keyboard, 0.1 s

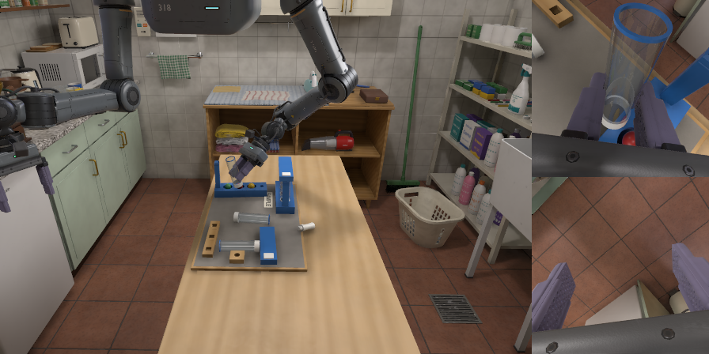R -568 444 768, 11 99 -11, -51 -4 -86, 94. L -103 581 1171, -62 62 -48, -61 0 79, 30. Base. Camera 687, 0 45 89, 100 0 0

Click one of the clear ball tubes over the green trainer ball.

L> a10 f1 w11 k2 e1 j3 x10
